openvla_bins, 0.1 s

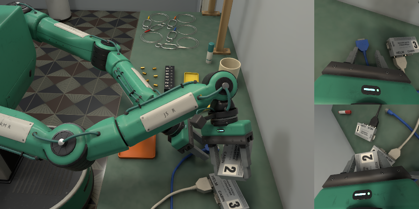R 180 161 653, 17 98 7, -76 8 65, 65. L 143 137 844, 72 56 41, -4 62 -78, 54. Camera 696, 1 -73 -68

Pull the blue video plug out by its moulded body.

128 128 128 128 128 128 127 128 128 128 128 128 128 125
